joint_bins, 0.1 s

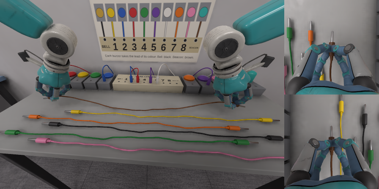R joints 85 46 -106 99 77 -89 -58, 433 -312 60, -3 -56 -83, -67 62 -40, 7, tips 0 -5 120, 6 0 120, 0 15 121, -15 0 121. L joints 96 42 -123 93 85 -74 -68, 473 334 61, 3 56 -83, 74 54 39, 7, tips 0 5 120, 6 0 120, 0 -15 121, -15 0 121. Torso joints 427. Base. Head 0 35. Camera 165 0 276, 82 0 -57, 0 -100 0

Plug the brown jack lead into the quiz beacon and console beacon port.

128 128 128 128 128 128 128 0 128 128 128 127 128 127 128 127 127 129 128 127 128 128 128 128 128 128 128 0 128 127 127 127 128 127 128 129 127 129 128 126 128 128 128 128 128 128
